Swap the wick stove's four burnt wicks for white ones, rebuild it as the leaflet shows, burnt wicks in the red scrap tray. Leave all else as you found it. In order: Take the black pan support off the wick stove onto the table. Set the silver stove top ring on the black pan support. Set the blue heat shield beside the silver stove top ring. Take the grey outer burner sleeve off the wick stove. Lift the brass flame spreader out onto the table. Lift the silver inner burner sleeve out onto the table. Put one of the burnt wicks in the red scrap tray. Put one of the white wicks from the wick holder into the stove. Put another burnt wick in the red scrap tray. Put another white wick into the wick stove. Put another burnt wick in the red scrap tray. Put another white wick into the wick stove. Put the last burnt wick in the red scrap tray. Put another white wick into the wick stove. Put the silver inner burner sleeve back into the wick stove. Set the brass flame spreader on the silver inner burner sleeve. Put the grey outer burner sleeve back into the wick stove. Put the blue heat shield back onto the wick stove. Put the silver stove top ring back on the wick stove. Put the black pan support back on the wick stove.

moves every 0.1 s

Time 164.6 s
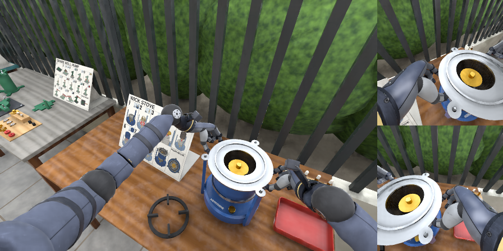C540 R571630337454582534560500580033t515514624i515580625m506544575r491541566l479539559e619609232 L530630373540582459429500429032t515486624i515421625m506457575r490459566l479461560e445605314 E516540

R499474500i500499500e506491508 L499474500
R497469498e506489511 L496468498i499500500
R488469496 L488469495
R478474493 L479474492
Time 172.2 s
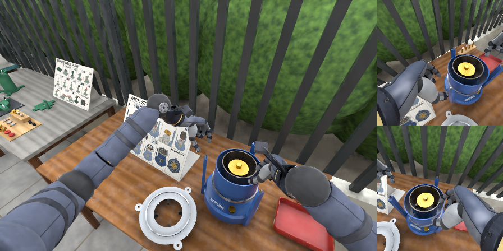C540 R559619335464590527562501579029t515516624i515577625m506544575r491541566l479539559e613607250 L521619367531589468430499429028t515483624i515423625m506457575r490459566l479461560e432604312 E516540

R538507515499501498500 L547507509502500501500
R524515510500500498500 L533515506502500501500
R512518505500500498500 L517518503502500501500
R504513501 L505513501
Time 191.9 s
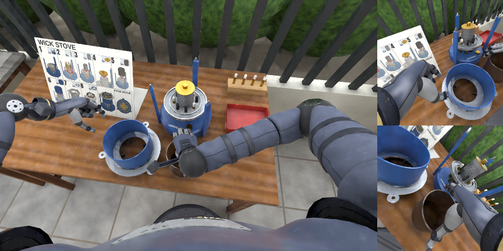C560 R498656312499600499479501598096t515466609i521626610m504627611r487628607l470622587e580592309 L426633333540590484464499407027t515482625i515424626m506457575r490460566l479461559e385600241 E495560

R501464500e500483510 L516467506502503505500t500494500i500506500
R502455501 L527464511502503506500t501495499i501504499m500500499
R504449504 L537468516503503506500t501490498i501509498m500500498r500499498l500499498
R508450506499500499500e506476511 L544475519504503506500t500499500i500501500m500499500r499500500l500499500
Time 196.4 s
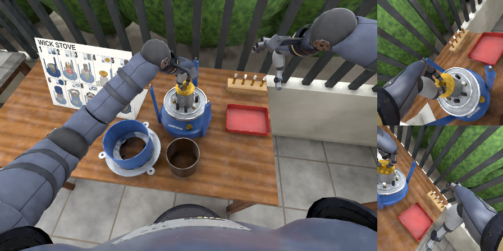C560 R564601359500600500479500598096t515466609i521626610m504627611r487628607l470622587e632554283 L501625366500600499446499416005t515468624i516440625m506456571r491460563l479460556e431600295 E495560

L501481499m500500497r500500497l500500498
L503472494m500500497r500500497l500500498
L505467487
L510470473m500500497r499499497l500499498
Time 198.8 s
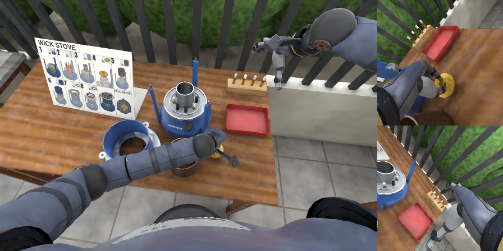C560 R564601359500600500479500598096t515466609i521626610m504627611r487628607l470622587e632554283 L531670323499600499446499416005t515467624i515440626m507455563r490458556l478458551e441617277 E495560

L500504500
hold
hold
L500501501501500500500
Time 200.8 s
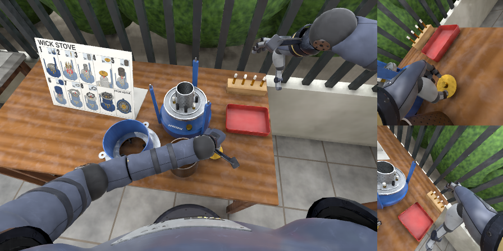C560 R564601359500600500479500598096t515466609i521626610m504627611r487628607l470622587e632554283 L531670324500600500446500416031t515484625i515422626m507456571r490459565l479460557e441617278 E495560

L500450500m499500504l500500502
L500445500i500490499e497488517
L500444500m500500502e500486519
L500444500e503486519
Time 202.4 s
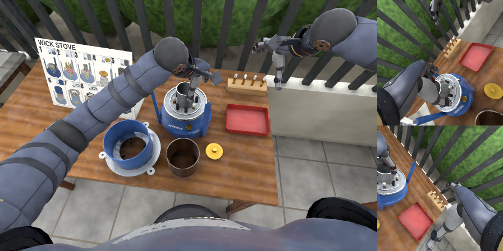C560 R564601359500600500479500598096t515466609i521626610m504627611r487628607l470622587e632554283 L511614353500600500446500416059t515503624i515403625m506456574r490459566l478460559e432596299 E495560

L470514541
L479518528
L488519515
L496513505
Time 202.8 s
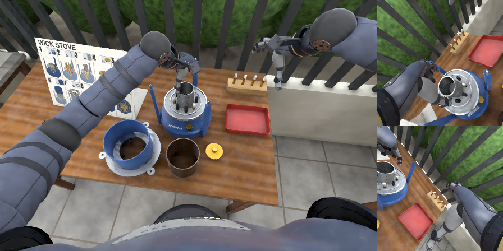C560 R564601359500600500479500598096t515466609i521626610m504627611r487628607l470622587e632554283 L502621366500600500446500416059t515503624i515403625m506456574r490459566l478460559e428596298 E495560

hold
L501501499500500500500
hold
hold
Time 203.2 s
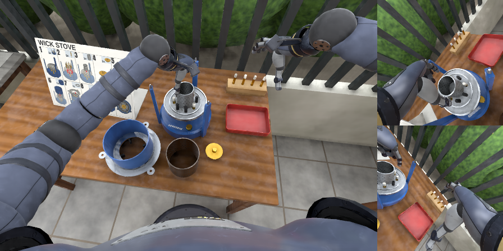C560 R564601359500600500479500598096t515466609i521626610m504627611r487628607l470622587e632554283 L501622366500600500446500416059t515503624i515403625m506456574r490459566l478460559e428596298 E495560

hold
hold
L499507500
L499514501
L499518501
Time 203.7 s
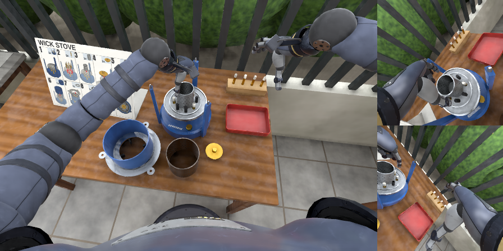C560 R564601359500600500479500598096t515466609i521626610m504627611r487628607l470622587e632554283 L501625366500600500446500416059t515503624i515403625m506456574r490459566l478460559e428597297 E495560

L500516500t500496500i500505500
L500513500t500495500
L500509500i500505500e498501499
L500504500t500496500i500505500
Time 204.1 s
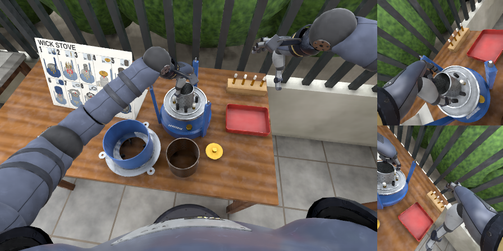C560 R564601359500600500479500598096t515466609i521626610m504627611r487628607l470622587e632554283 L501631366500600500446500416052t515499625i515408625m506456574r490459566l478460559e428599295 E495560

Lt500496500i500505500
Lt500496500i500505500
L500500499t500496500i500505500
Lt500496500i500505500
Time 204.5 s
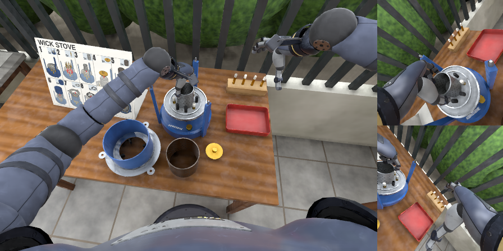C560 R564601359500600500479500598096t515466609i521626610m504627611r487628607l470622587e632554283 L501631366500600500446500416045t515495625i515414625m506456574r490459566l478460559e428599295 E495560

Lt500496500i500505500
Lt500501500i500501500
Lt501494500i501507500m500500499r500500499
Lt501487500i502514500m500500497r500500497l501500498
Lt501482499i502518498
Lm500500497r500500497l501500497
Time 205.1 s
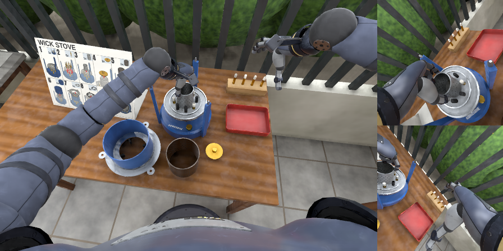C560 R564601359500600500479500598096t515466609i521626610m504627611r487628607l470622587e632554283 L501631366500600500446500416041t515492625i515417625m506456572r490459564l479460557e428599295 E495560

Lt501482499i501518498m500500497r500500497
L500499500m500500497l500500498
L500491500m500500497r500500497l500500498
L500481500m500500497l500500498
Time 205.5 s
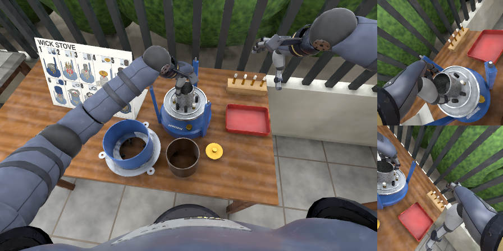C560 R564601359500600500479500598096t515466609i521626610m504627611r487628607l470622587e632554283 L501629366500600500446500416041t515492625i515417625m506456568r491460560l479460555e428598296 E495560

L500468500m500500497r500500497l500499498
L500458499
L503453495m500500497r499499497l500499498
L506454491
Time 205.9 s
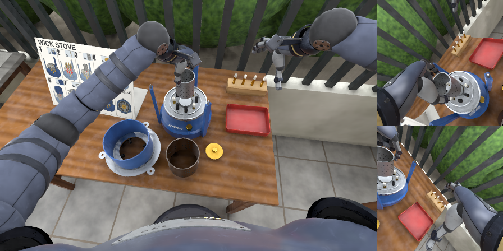C560 R564601359500600500479500598096t515466609i521626610m504627611r487628607l470622587e632554283 L502614365500600500446500416041t515492625i515417625m506456565r490459558l479459553e428593300 E495560

L510459485
L513464478m500499498r500499499l500499499
L518472470
L523477463e507488508
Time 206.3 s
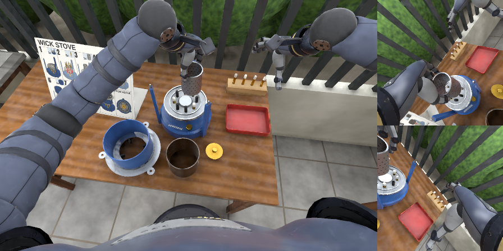C560 R564601359500600500479500598096t515466609i521626610m504627611r487628607l470622587e632554283 L509597354500600500446500416041t515492625i515417625m506455562r490458556l478458551e431588304 E495560

L526485458r500498499e504485509
L527492457e504483510
L528499456e507484510
L527503455e512488508
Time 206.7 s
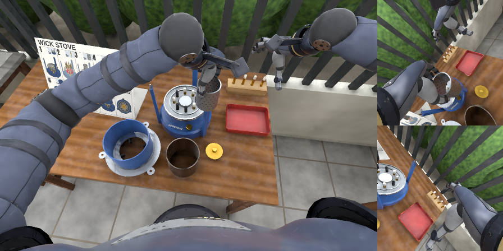C560 R564601359500600500479500598096t515466609i521626610m504627611r487628607l470622587e632554283 L520594336500600500446500416041t515492625i515417625m506455562r490457556l478458551e433581308 E495560

L527508455e518496505
L527512457e519495505
L525519460e520500502
L523524463e522510497
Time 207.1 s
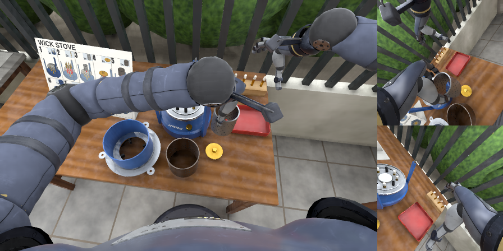C560 R564601359500600500479500598096t515466609i521626610m504627611r487628607l470622587e632554283 L531601318500600500446500416042t515492625i515417625m506455562r490457556l478458551e441580310 E495560

L520530467e520517493
L517534471e516519491
L515538475e512521489
L513542478e509522488
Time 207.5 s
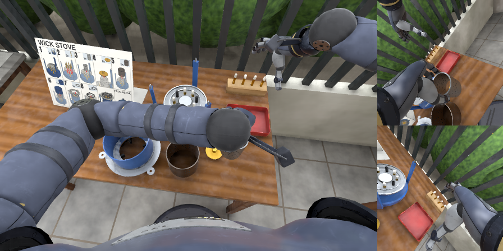C560 R564601359500600500479500598096t515466609i521626610m504627611r487628607l470622587e632554283 L538617306500600500446500416041t515492625i515417625m506455562r490457556l478458551e448588306 E495560

L510546482e505527483
L509549486e502531479
L507550489e499535472
L505551491e497531474
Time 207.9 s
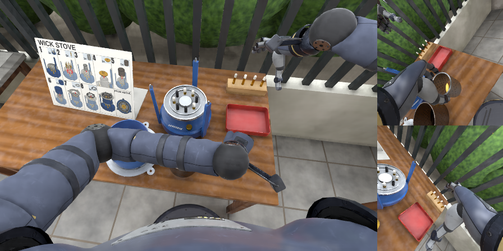C560 R564601359500600500479500598096t515466609i521626610m504627611r487628607l470622587e632554283 L542638300500600500446499416042t515492625i515417625m506455562r490457556l478458551e450601297 E495560

L503551493
L501549496
L500539498
L500527499
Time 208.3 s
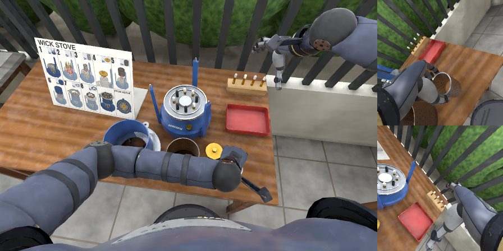C560 R564601359500600500479500598096t515466609i521626610m504627611r487628607l470622587e632554283 L543657298500600500446500416042t515492625i515417625m506455562r490457556l478458551e449609289 E495560

L500514500
hold
hold
hold
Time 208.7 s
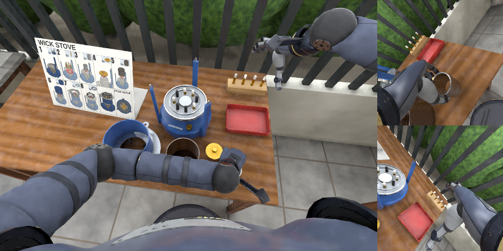C560 R564601359500600500479500598096t515466609i521626610m504627611r487628607l470622587e632554283 L543659298500600500446500416042t515492625i515417625m506455562r490457556l478458551e448610288 E495560

hold
L500501502
L500504503499500500500
L500507502e501498502
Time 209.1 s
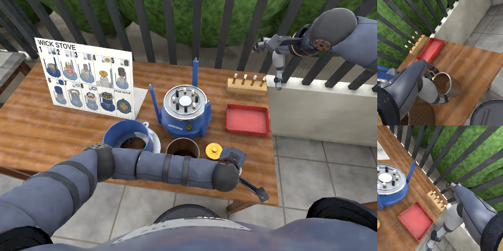C560 R564601359500600500479500598096t515466609i521626610m504627611r487628607l470622587e632554283 L543660299500600499446499416042t515492625i515417625m506455562r490457556l478458551e448610288 E495560

L500508501t501486499i501513499
L500505500t500495500i500504500
L500503499t500501500i500499500
Lt500502500i500498500
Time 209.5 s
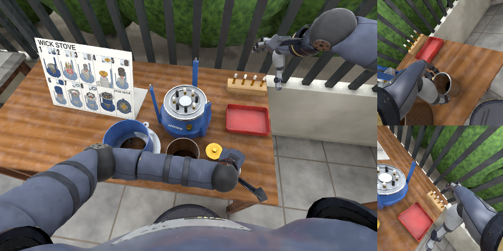C560 R564601359500600500479500598096t515466609i521626610m504627611r487628607l470622587e632554283 L543662299500600499446499416043t515493625i515416625m506455562r490457556l478458551e448610288 E495560

L500500500t500503500i500497500
Lt500504500i500496500
Lt500510500i500488500m500501505r500502504l501502502
Lt500508500i500490500m500502507l500501503
Lt500505500m500502508r500502507l501502506
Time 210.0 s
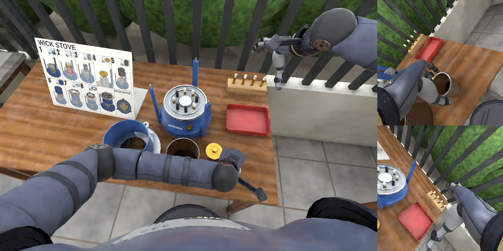C560 R564601359500600500479500598096t515466609i521626610m504627611r487628607l470622587e632554283 L543662299500600499446499416057t515503625i515405625m506456566r490458558l479460553e448610288 E495560

R500498500 L500498500m500500506r500500504
R501491502 L500489500m500499505r500500502l500500503
R505482506 L500477500t500497500i500504500m500499504r500501504l500501503
R512474513 L499464502500502500500t500489500i500512500
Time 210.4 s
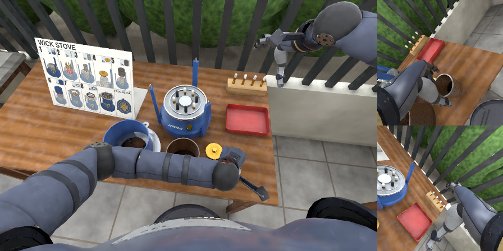C560 R565598360500600500479500598096t515466609i521626610m504627611r487628607l470622587e632553283 L543658299500600499446499416058t515503625i515404625m506456573r490459563l478460558e449609289 E495560

R519470520 L498454504500503501500i500512500e500484517
R524471525 L495450509500503501500t500490500i500511500e499480520
R526473528 L494451514500503500500t500491500i500512500e496479520
R525479528 L491455521500503500500t500491500i500512500e492478519
